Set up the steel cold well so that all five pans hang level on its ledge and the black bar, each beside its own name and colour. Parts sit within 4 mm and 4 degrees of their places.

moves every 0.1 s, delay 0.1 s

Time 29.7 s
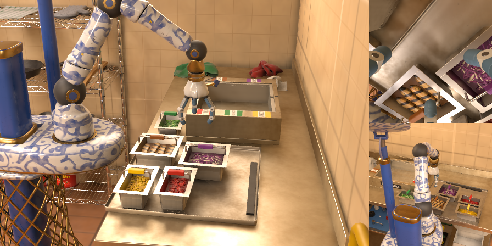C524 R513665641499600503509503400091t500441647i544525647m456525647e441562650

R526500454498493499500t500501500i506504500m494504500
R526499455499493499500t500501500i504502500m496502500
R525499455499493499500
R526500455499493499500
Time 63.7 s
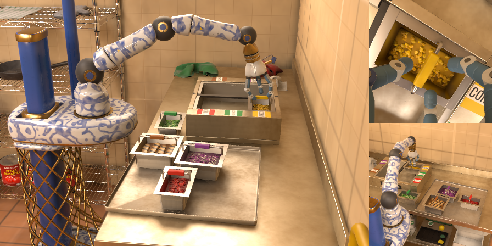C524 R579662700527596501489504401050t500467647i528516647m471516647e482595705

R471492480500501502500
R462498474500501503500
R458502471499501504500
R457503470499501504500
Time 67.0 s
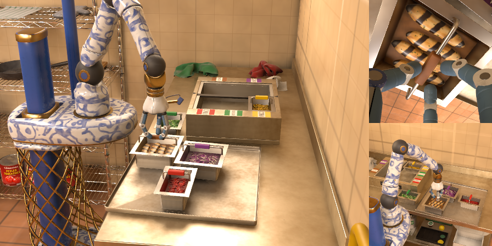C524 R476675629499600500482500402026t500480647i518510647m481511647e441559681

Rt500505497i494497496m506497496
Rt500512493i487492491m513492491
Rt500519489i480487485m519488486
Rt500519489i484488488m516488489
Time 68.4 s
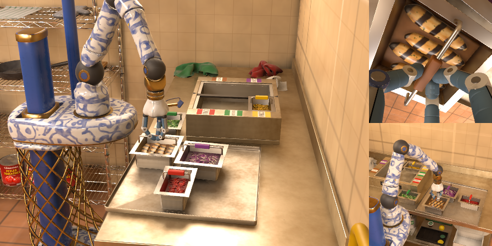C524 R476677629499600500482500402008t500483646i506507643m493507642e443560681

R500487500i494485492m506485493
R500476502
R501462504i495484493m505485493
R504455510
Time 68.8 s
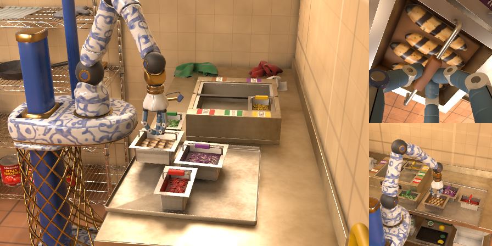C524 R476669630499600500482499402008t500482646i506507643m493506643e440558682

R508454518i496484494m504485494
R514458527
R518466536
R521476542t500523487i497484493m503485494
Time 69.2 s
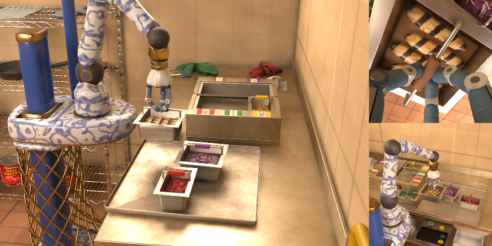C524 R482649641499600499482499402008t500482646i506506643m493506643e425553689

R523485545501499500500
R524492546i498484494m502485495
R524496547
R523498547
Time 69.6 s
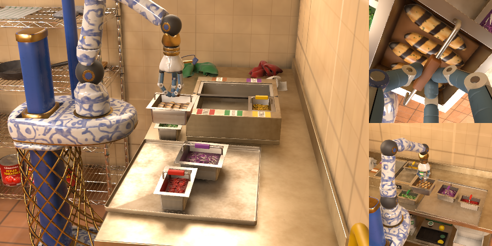C524 R491646659499600499483499401008t500482646i507506643m493506643e423552691

R523499548500499499500
R524498547
R524498547501499500500
R524499547501499500500
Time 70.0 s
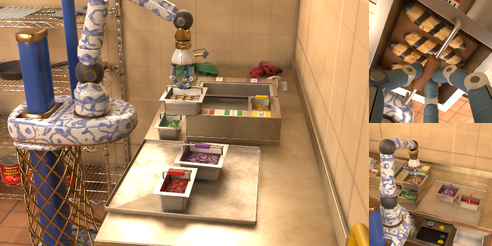C524 R502646680499600498484498401008t500482646i507506643m492506643e427553695

R523498547
R523498547t500524486
R523498547501499499500
R524498547
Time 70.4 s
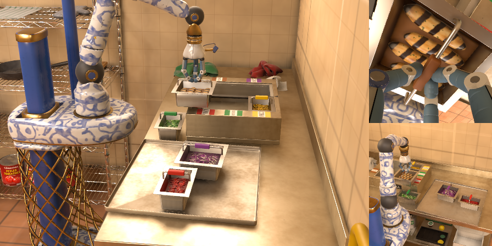C524 R513646701499600498485498401008t500482646i507506643m492506643e435555701

R524498547
R523499547500499500500
R523498546
R523498546
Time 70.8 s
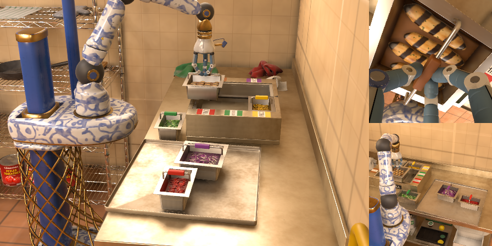C524 R525646725499600498486498401008t500482646i507506643m492506643e447562711

R523498547501499499500
R522499545
R521498541
R517498532t500525485i498485494m501485494
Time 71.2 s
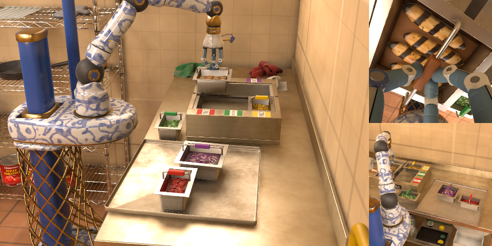C524 R533646743499600498487498401008t500482646i507506643m492505643e455569718

R512498522500499499500
R506498513
hold
hold
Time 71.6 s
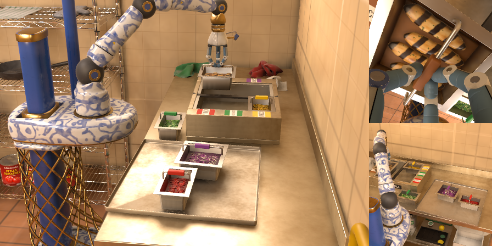C524 R538646752500600498488498401009t500482646i507506643m492506643e462577724

R500497499
hold
hold
hold
hold
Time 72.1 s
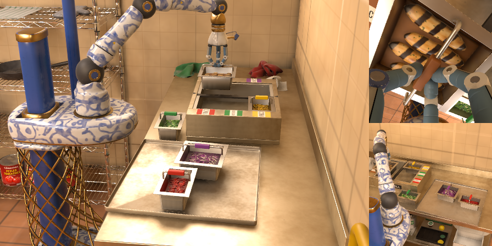C524 R538646751500600498488498401009t500482646i507506643m492506643e462577724

R499498499
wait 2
R499498500
hold
R500499500
R500505499501500500500
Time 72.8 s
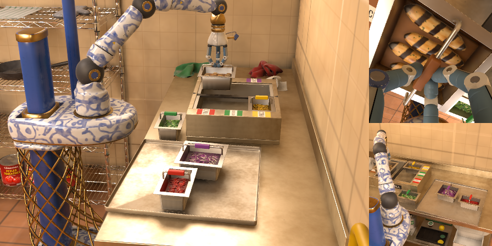C524 R538647751500600498488498401009t500482646i507506643m492506643e462577724

R501512498502499500500
R501523499
R500531500501500500500
R500530500
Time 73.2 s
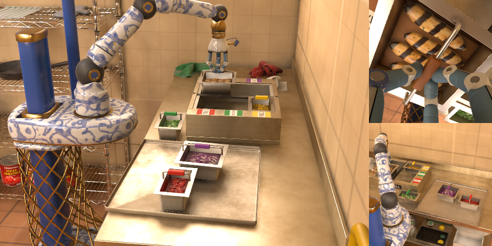C524 R538657751500600500489500401009t500482646i507506643m492506643e463578724

R500522499
R499515499
R499510500
R499504500
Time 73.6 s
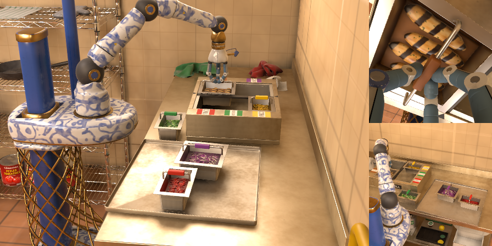C524 R538666751500600500489500401009t500482646i507506643m492506643e465580725

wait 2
R500499500
R500501500t500519490i497492497m504493497
Rt500507497i500496499m500496499
Rt500499500i501500500m499500500
Rt500498500i502500500m498500500
Rt500498500
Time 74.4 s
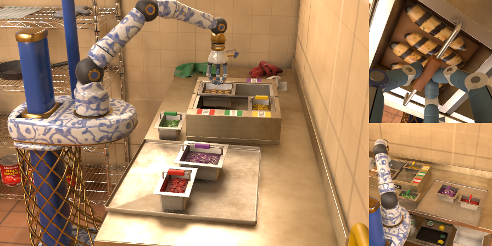C524 R538666751500600500489500401010t500480647i507507643m492506643e465580725

R500500500t500498499i503501500m497501500
Rt500495499i509504501m492503501
Rt500488500i518508503m484508503
Ri518508503m484508503
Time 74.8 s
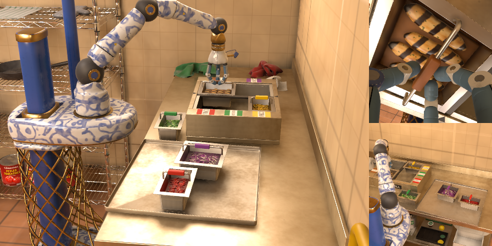C524 R538667751500600500489500401021t500476646i512509643m487508643e465580725

Rt500494500m488507502
Rm493504501
Ri503502501
Rm498501501
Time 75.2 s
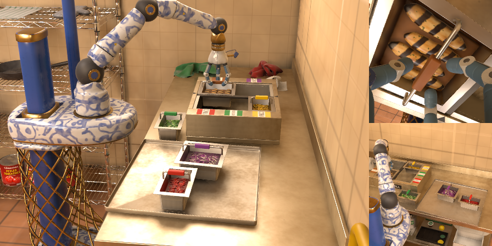C524 R538667751500600500489500401048t500467646i528516646m473516646e465580725

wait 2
R499490499
R497481497
R489480488
R481485477
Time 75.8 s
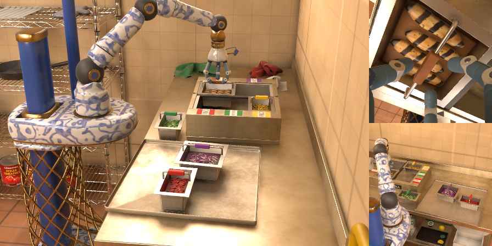C524 R537661750500600500489500401050t500468646i528517647m471517647e461576723

R474494468
R469502462
R467506460
R466507460
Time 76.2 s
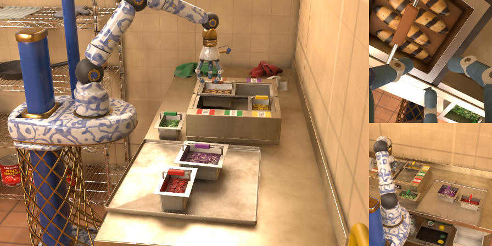C524 R527659737500600500489500401050t500468646i528517647m471517647e453567717

R467507460499501501500
R467507460
R467507460
R467507460
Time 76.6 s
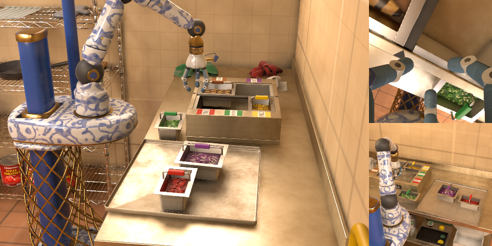C524 R512663720500600500488500401050t500468646i528517647m471517647e442559708

R467508460
R467508460
R468507461
R470507463
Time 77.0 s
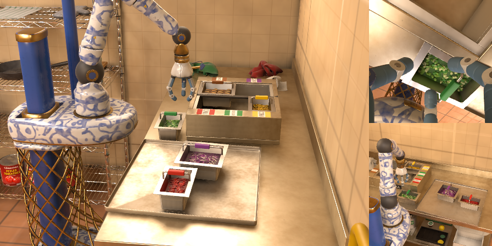C524 R495666700500600500488500401050t500468646i528517647m471517647e429554699

R476505471
R483503480
R491502489499501501500
hold
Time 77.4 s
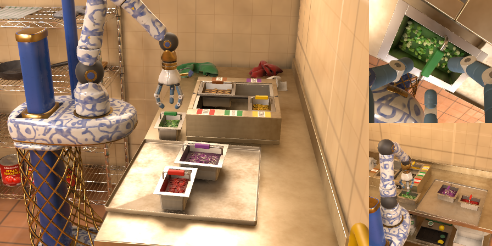C524 R486668688500600500488500401050t500468646i528517647m471517647e424552696

R500500500500500501500
hold
hold
hold
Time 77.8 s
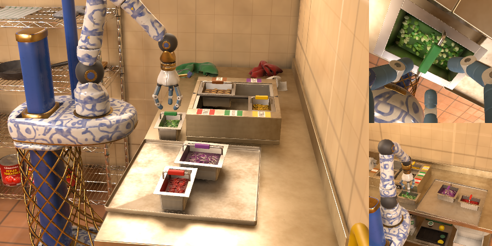C524 R485669688499600500487500401050t500468646i528517647m471517647e425552696

hold
R501500500
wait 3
R502508500499500500500t500504501i495497500m505497500
R503517499t500510501i490494500m510494500
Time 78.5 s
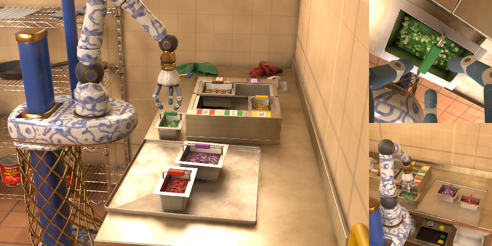C524 R486669688499600500487500401050t500468646i528517647m471517647e425553696

R502520499t500511501i489494500m511493500
R500518499500500499500t500513500i489493500m511493500
R500511499t500510500i492495500m509495500
R500503500t500506498i493496497m507496497
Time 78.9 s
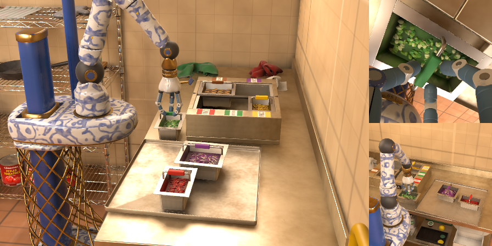C524 R486677688499600499487499401023t500481647i517510647m483510647e433554698

Rt500510494i488493492m512493492
Rt500516490i482488487m518488487
Rm515489489
Rt500518491i490489493m510489493
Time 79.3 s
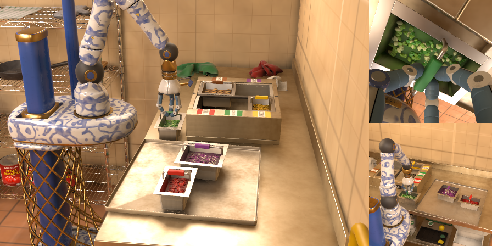C524 R486678688499600499487499401010t500483646i508508643m492508643e432554698

Rt500518491i493489495m507489495
Ri493488495m506488495
R500495500i493488494
R500487500
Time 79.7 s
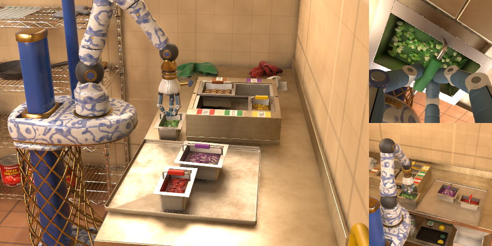C524 R486677688499600499487499401009t500483646i507507643m493507643e432554698

R499475500i494487494m506488494
R499461500
R500452500
R500450500i495487494m505487494
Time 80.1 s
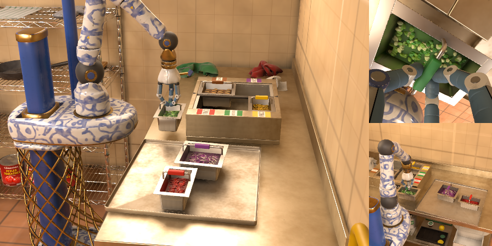C524 R486664688500600499487499401008t500482646i507506643m493506643e424552696

R506456502
R515466504
R528479507t500519490i497487495m504487495
R542490510
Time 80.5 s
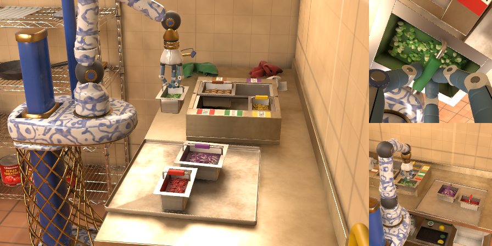C524 R491647689500600499487499401009t500482647i507506643m493506643e416551694

R550497513t500520489i497486495m503487495
R553499514
R554500514i498486495m502487495e547517517
R554500513
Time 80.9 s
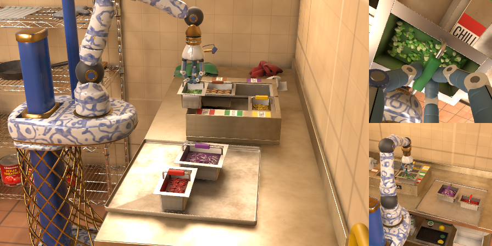C524 R513646694499600499487499401009t500482647i507506643m493506643e434555699

R555500514i499486495m501487496
R554500514501500498500t500518491i487491491m512491491
R552500513
R548500511
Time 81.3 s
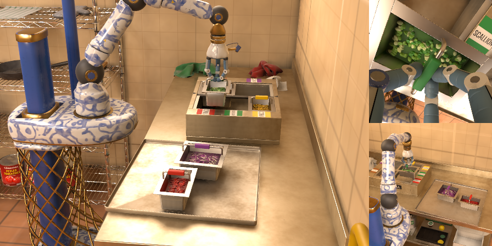C524 R537646701499600499487499401008t500482647i506506643m493506643e455566705

R540500510
R529500507500499499500
R516500504i490490491
R506499501
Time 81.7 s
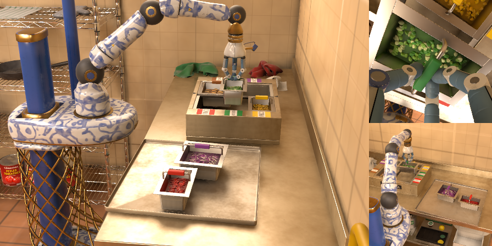C524 R553646705499600499488499401008t500482647i506506643m494506643e471580706

hold
hold
hold
R500501499502500499500
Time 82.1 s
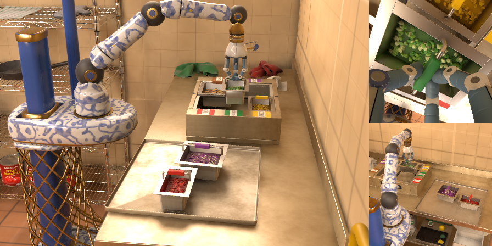C524 R553646705500600499488499401008t500482647i506506643m494506643e472581706

R500505498504500499500
R500515498504500500500
R500525500t500518491i491489492m510489492
R500530500
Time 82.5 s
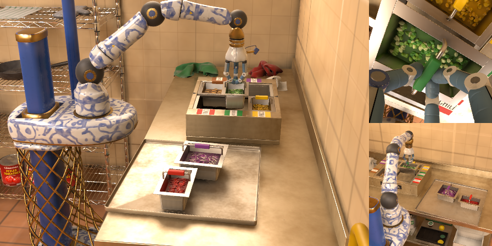C524 R553654704500600504488504401008t500482647i506506643m494506643e472581705

R499529500
R499522500
R500514500
R500506500
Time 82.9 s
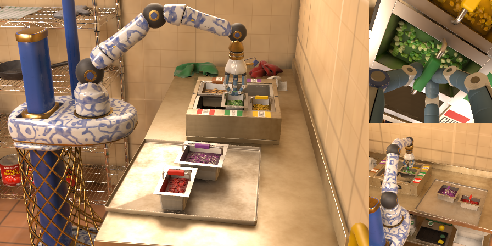C524 R553664704500600504488504401008t500482647i506506643m494506643e474583706

hold
hold
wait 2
R499501500
R499503500
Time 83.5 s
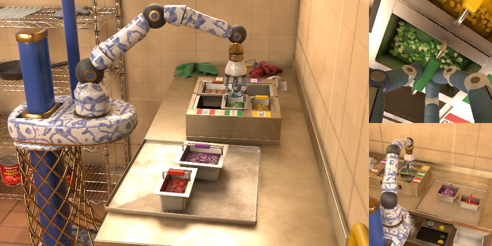C524 R553665704500600504488504401008t500482647i506506643m494506643e474583706

R499504500i492488492m510488491
R499504500
hold
Ri489491492m511491492
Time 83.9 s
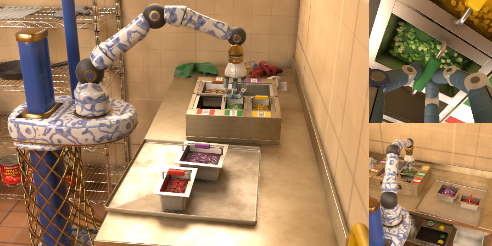C524 R553667704500600504488504401008t500482647i506506643m494506643e474583706

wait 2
R500500500t500509496i494495496m506495496
Rt500499500i500499500m500499500
Ri501500500m499500500
Rt500498500i502500500m499500500
Rt500499500i502501500m498501500
Rt500498500i503501500m497501500
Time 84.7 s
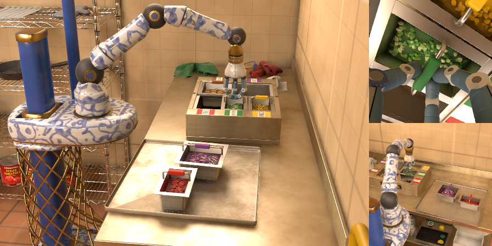C524 R553667704500600504488504401013t500479647i508507643m492507643e474583706

Rt500492500i512506502m487506502
Rt500487500i518508503m482508503
R500500499t500490500i516507503m484507503
Ri511505502m489505502
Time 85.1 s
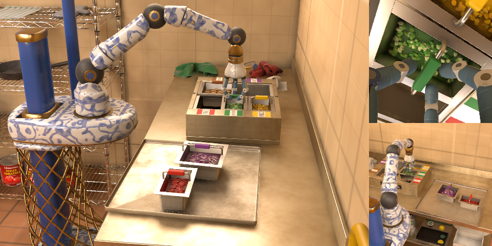C524 R553667704500600504488504401041t500468647i523514646m477514646e474583706

R500500500
Ri503501500
hold
Ri501500500
hold
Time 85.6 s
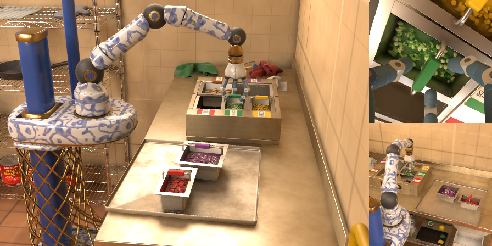C524 R553667704500600504488504401050t500467647i528516646m472517647e474583706

hold
R499490499
R498481496
R493479485
R489482472
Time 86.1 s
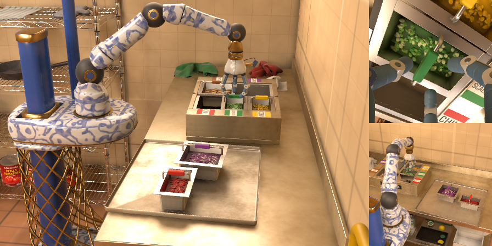C524 R552662703500600504488504401050t500467647i528516647m472517647e473582705

R484490461499501499500
R481498455
R480502452499501499500
R480504452499501498500
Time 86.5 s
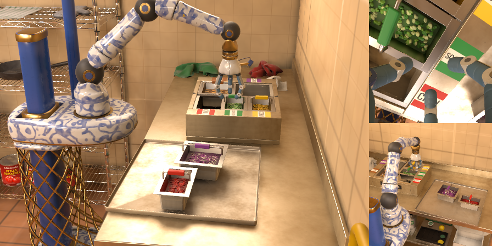C524 R545658685502600503487503401050t500467647i528516647m472517647e467575699

R480503452
R480503452499500499500
R480504451499500499500
R480503452498500498500
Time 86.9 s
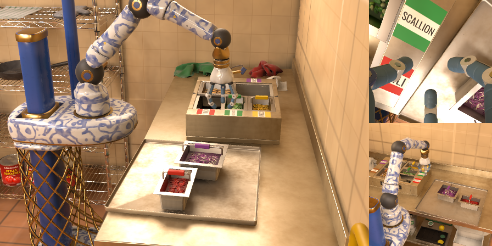C524 R536660664504600502487503401050t500467647i528516647m472517647e462570691

R480503452
R480503452499501499500
R480504452499501499500
R480503452498501498500
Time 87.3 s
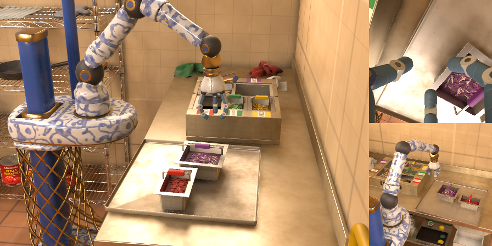C524 R526662639507600501486502401050t500467647i528516647m472517647e459569681

R480503452
R480503452499500499500
R480504451499500498500
R480504452498501498500
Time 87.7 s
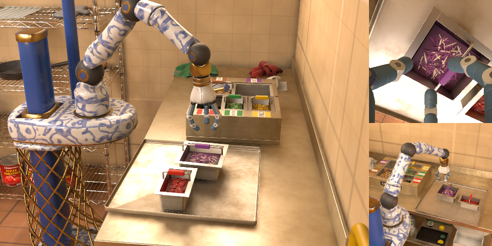C524 R517663618510600499486501401050t500467647i528516647m472517647e457571671

R481503453
R481503453499500499500
R480504452499500498500
R479504452498501498500
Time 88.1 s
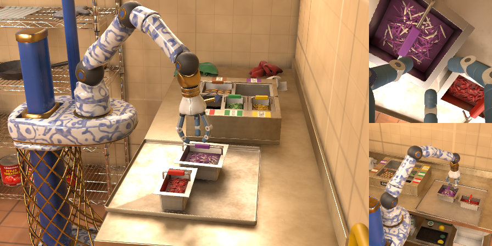C524 R510665599511599498485500401050t500467647i528516647m472517647e456574663

R480503452498501498500
R480503453
R480503453499500498500
R481503455498500498500
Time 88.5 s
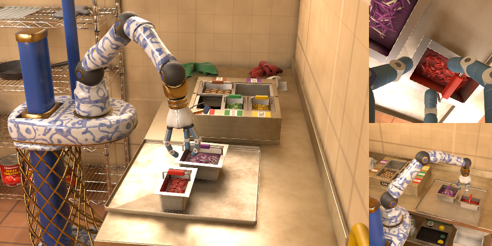C524 R501666578514599497484499401050t500467647i528516647m472517647e455581650

R485503464
R490502476499501499500
R495501488
hold
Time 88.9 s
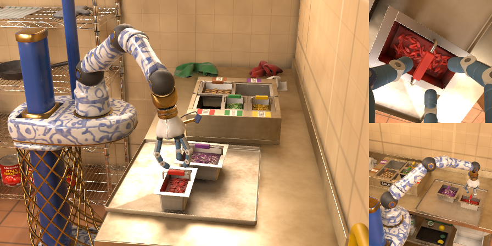C524 R495668564515599496483498401050t500467647i528516647m472517647e452589640

hold
hold
R499509502501500500500t500504499i498499500m502498500
R498518504t500510499i493496500m507495500
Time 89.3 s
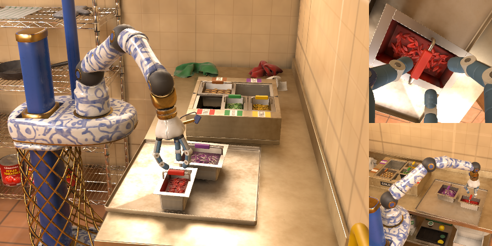C524 R495669564516599496483499401049t500467647i528516647m472516647e452590639

R498522503501500501500t500513500i490494500m510494500
R499520501t500512500i490494500m511494500
R500512500t500512500i489494500m511494500
Rt500501499i496498499m503498499
